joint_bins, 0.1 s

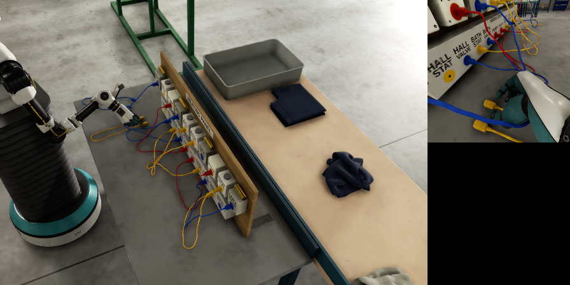R joints 7 9 102 -36 -81 113, 481 -405 43, 63 -12 -77, -19 -98 0, 15, tips 15 26 125, 15 68 126, 6 44 74, -10 40 66, -21 39 60. Torso joints 369. Base. Camera -304 -1784 1506, 49 49 -72, 74 -67 4

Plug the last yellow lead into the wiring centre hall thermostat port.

132 127 122 125 126 132 39 128 128 128 128 128 128 128 128 128 128 128 128 128 128 128 128 128 128 128
